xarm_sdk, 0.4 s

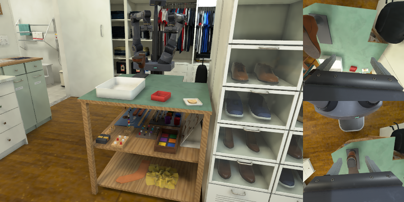R 378 20 1180, -1 0 -100, -2 100 0, 72. L 476 276 1170, 37 3 -93, -7 100 0, 110. Base. Camera 2303 627 1243, -90 -26 -34, -28 96 1
right.set_servo_cartesian([378.1, 19.7, 1179.8, -179.8, -0.5, -179.1])
right.set_gripper_position(555)
left.set_servo_cartesian([475.7, 275.9, 1169.6, 179.8, 21.8, -176.2])
left.set_gripper_position(850)
base.move(0.0, 0.0, 0.0)

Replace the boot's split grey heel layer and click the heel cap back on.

right.set_servo_cartesian([450.8, 3.7, 1112.5, -180.0, 0.1, -177.8])
right.set_gripper_position(541)
left.set_servo_cartesian([506.1, 266.5, 1172.8, 180.0, 23.9, -174.7])
base.move(-0.2, 0.2, 0.0)
